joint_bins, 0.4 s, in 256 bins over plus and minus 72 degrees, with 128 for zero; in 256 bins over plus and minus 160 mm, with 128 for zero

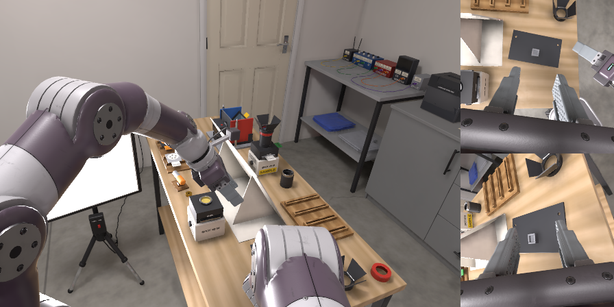R joints -32 27 62 68 -126 33 24, 547 3 148, 77 -4 -64, -51 -64 -58, 50. L joints 13 5 50 70 44 42 93, 549 192 319, 41 -39 -82, -69 -73 0, 46. Torso joints 813. Base. Camera 24 -119 810, 72 45 -53, 55 -84 4

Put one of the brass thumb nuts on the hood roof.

128 128 128 128 128 128 128 137 128 128 128 128 128 128 128 125 128 113 159 124
